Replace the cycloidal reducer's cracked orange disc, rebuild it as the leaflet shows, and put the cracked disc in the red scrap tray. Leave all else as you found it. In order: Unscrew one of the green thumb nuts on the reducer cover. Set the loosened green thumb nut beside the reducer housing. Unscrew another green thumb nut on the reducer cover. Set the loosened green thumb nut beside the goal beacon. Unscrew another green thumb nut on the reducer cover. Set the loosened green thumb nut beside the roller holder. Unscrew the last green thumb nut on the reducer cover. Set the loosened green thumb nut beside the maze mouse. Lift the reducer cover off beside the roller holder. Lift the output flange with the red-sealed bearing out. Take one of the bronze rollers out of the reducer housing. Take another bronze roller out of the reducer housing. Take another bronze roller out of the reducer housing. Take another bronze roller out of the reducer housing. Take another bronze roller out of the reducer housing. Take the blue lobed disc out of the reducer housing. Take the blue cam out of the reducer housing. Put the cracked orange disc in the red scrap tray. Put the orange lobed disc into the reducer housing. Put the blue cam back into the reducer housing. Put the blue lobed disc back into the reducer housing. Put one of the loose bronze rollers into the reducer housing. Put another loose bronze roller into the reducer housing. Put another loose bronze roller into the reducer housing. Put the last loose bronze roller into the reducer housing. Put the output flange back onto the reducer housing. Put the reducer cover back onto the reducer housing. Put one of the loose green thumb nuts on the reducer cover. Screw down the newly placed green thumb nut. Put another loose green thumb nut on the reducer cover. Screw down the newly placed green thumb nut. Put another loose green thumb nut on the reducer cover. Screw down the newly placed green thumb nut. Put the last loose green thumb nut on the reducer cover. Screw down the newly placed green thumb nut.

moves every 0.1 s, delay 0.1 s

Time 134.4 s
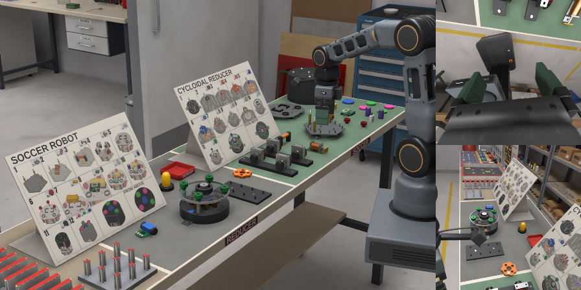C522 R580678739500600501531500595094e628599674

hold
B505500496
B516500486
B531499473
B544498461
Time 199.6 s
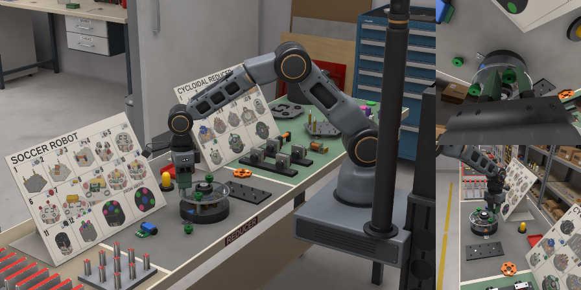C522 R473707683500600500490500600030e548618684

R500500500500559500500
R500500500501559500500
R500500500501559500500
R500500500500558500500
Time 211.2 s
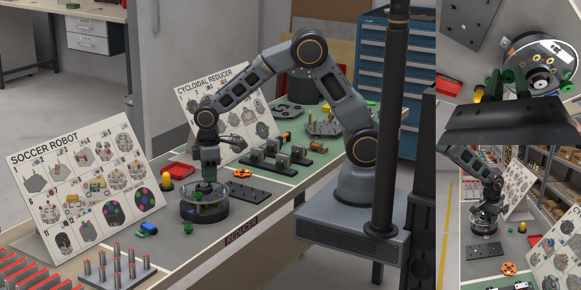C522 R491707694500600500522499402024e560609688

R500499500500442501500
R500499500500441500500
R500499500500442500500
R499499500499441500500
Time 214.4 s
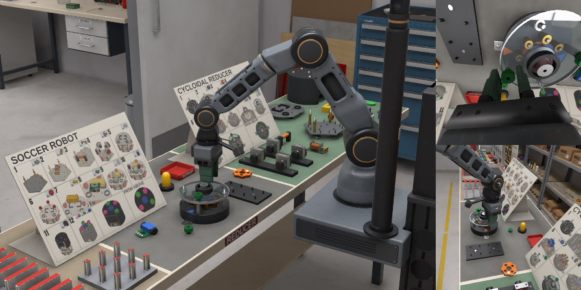C522 R490707694500600500462500408030e560609688

R500500500500557500500
R500500500500560499500
R500500500501559499500
R500500500501559500500
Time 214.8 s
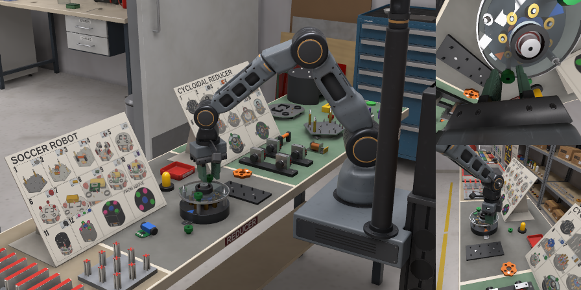C522 R490707694500600500405500469030e560609688

R500500500501558500500
R500499501500560500500
R500500500500560500500
R500500500501558500500
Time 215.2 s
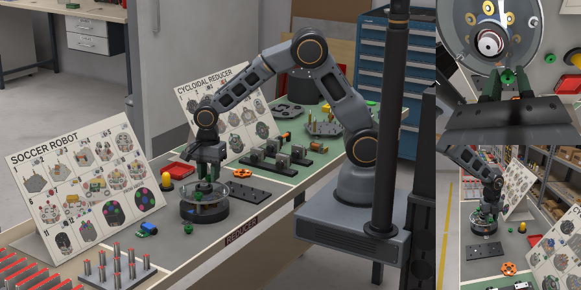C522 R490707694500600500416500554030e560609688

R500500500501559500500
R500500500500559500500
R501500500500559500500
R500500500501559500500
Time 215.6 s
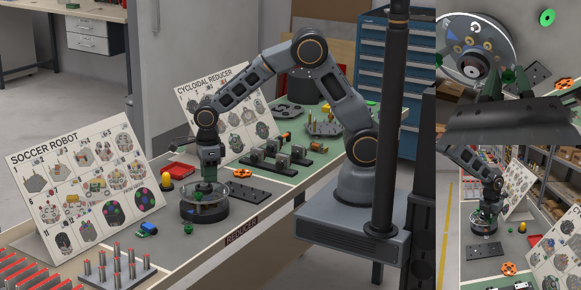C522 R490707694500600500490500599030e560609688

R500500500501558500500
R500500500500559500500
R500500500500560500500
R500500500500559500500
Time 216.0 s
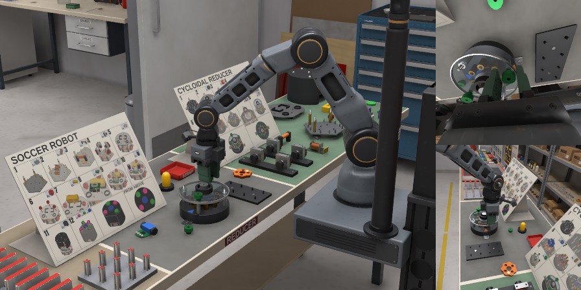C522 R490707694500600500571500571030e560609688

R500500500501558500500
R500499500501558500500
R500500500500559500500
R500500500500559500500
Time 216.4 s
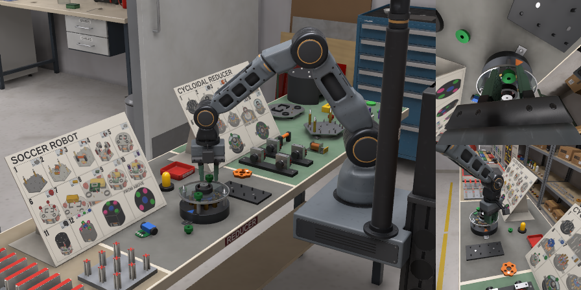C522 R490707694500600500599500489030e560609688

R500500500501559500500
R500500500501555500488
R500500500500535500500
hold
